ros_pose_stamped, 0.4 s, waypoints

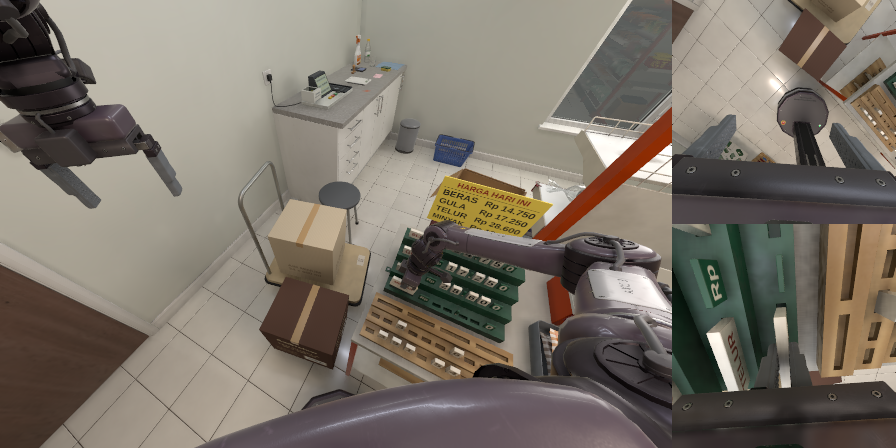R 443 -351 82, 6 7 -100, -76 65 0, 11. L 474 227 596, 0 0 -100, 0 -100 0, 110. Base. Head -14 48. Camera 133 -20 827, 65 -16 -74, -24 -97 0
right_pose: {position: {x: 0.4432, y: -0.3510, z: 0.0821}, orientation: {x: -0.417, y: 0.908, z: 0.019, w: 0.040}}
right_gripper: {position: 0.0108}
left_pose: {position: {x: 0.4742, y: 0.2268, z: 0.5963}, orientation: {x: -1.000, y: 0.000, z: 0.001, w: 0.000}}
left_gripper: {position: 0.1100}
base: {forward: 0.0000, left: 0.0000, turn_left: 0.000}
head: {pan: -0.239, tilt: 0.836}

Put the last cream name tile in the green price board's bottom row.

right_pose: {position: {x: 0.4422, y: -0.3514, z: 0.0802}, orientation: {x: -0.417, y: 0.908, z: 0.019, w: 0.039}}
right_gripper: {position: 0.0000}
left_pose: {position: {x: 0.4748, y: 0.2271, z: 0.5960}, orientation: {x: -1.000, y: -0.001, z: 0.001, w: 0.000}}
